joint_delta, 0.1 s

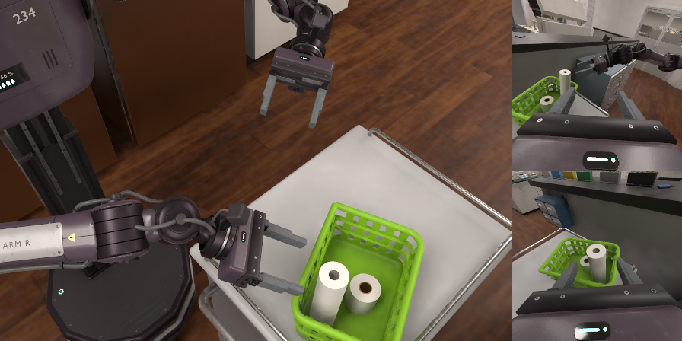R joints 61 12 -65 76 -27 -29 -113, 678 147 1143, 66 59 -46, 67 -74 0, 72. L joints 19 109 -48 112 20 45 93, 483 314 1224, 52 -82 -23, -82 -55 12, 79. Torso joints 857. Camera 890 -128 1818, -46 41 -79, 67 75 0

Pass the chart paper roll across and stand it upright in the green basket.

R499527516550468482524500 L499499501498499501500500
